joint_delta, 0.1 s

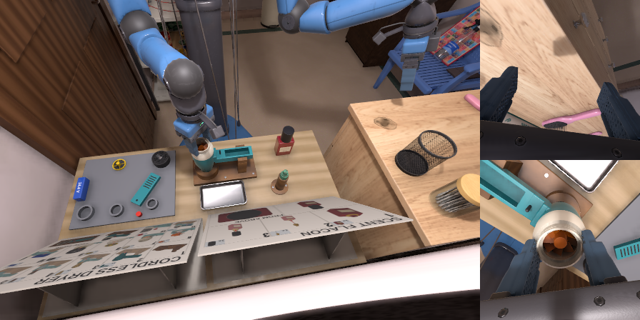R joints -26 15 91 0 -106 157, 479 -18 955, 0 0 -100, 76 -65 0, 50. L joints 55 11 110 0 -95 -4, 359 620 1045, 24 35 -90, -79 62 3, 94. Torso joints 805. Base. Camera 843 52 1461, -51 6 -86, 11 99 1

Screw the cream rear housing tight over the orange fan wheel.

R501497504499504509511 L499500500500500500500 B500500500
